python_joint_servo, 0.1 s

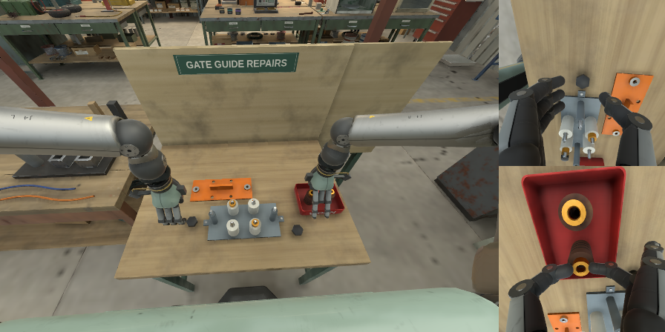R joints 102 47 -126 107 -61 0 -32, 487 -278 905, 0 0 -100, -100 0 0, 20, tips 0 -21 128, 23 94 136, 0 17 129, -23 94 136. L joints 111 44 -124 126 -67 1 -12, 416 215 971, -1 1 -100, 100 -1 -1, 53, tips 0 36 145, 23 -34 147, 0 -35 147, -23 -35 147. Torso joints 801. Base. Camera 132 -5 1523, 64 -4 -77, -6 -100 0
right.servo_j([1.781, 0.813, -2.204, 1.873, -1.068, -0.001, -0.558])
right.gripper.move(0.020)
right.move_thumb(0.000, -0.021, 0.128)
right.move_index(0.023, 0.094, 0.136)
right.move_middle(0.000, 0.017, 0.129)
right.move_ring(-0.023, 0.094, 0.136)
left.servo_j([1.935, 0.764, -2.157, 2.208, -1.163, 0.023, -0.210])
left.gripper.move(0.053)
left.move_thumb(0.000, 0.036, 0.145)
left.move_index(0.023, -0.034, 0.147)
left.move_middle(0.000, -0.035, 0.147)
left.move_ring(-0.023, -0.035, 0.147)
torso.move(0.801)
base.move(0.000, 0.000, 0.000)

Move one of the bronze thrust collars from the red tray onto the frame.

right.servo_j([1.783, 0.813, -2.203, 1.874, -1.070, 0.000, -0.557])
right.gripper.move(0.005)
right.move_thumb(0.000, -0.019, 0.127)
right.move_index(0.023, 0.090, 0.139)
right.move_middle(0.000, 0.013, 0.129)
right.move_ring(-0.023, 0.089, 0.140)
left.gripper.move(0.054)
left.move_thumb(0.000, 0.037, 0.145)
left.move_index(0.023, -0.035, 0.147)
